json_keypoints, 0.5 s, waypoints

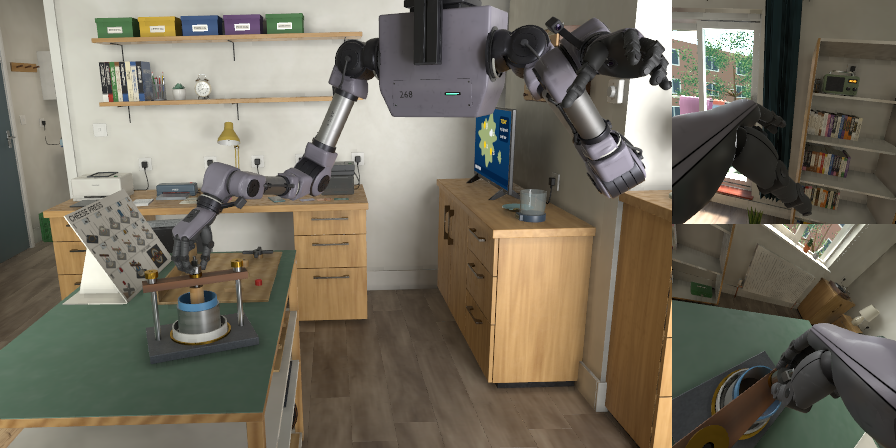R 505 -422 192, 0 1 -100, 97 -24 0, 19, tips 16 32 123, 22 65 125, 5 67 125, -12 42 57, -27 39 52. L 566 430 598, 79 -15 -59, -46 -78 -42, 96, tips 15 12 123, 26 -105 124, 5 -106 125, -16 -106 122, -40 -102 103. Base. Camera 1455 509 607, -84 -48 -24, -49 87 -2
{"right": {"points": [505.7, -423.3, 311.8, 486.3, -417.7, 191.9, 524.4, -427.2, 191.7], "thumb": [15.6, 31.5, 122.8], "index": [22.1, 65.0, 124.7], "middle": [5.0, 66.6, 124.6], "ring": [-11.7, 41.8, 56.8], "little": [-27.4, 38.7, 52.4]}, "left": {"points": [470.6, 448.2, 669.1, 539.2, 384.9, 573.9, 592.6, 475.5, 622.8], "thumb": [15.0, 12.0, 123.1], "index": [25.9, -105.4, 124.4], "middle": [5.0, -106.2, 125.3], "ring": [-16.1, -106.4, 121.7], "little": [-39.7, -102.0, 103.2]}, "base": [0.0, 0.0, 0.000]}

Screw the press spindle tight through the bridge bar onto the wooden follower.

{"right": {"points": [508.4, -424.4, 311.4, 505.4, -412.2, 191.5, 510.2, -436.4, 191.4], "thumb": [17.6, 58.4, 110.9], "index": [21.1, 50.6, 119.8], "middle": [5.0, 50.0, 117.6], "ring": [-11.7, 43.1, 55.3], "little": [-27.5, 39.9, 51.0]}, "left": {"points": [470.7, 447.6, 668.8, 539.2, 384.3, 573.7, 592.6, 474.9, 622.5]}}
